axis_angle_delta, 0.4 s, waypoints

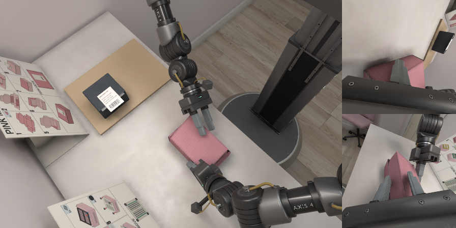R 426 -60 90, 31 86 -41, 81 -1 59, 41. L 538 -17 36, -2 -74 -67, -1 -67 74, 0. Base. Camera 658 107 864, -22 -34 -91, -74 67 -7

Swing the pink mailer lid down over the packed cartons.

right position: -0.9 0.0 -1.0; rotation: 0.05 1.00 0.00 11.0; gripper: 4.4
left position: 0.0 0.1 0.0
base: 0.0 0.0 0.0
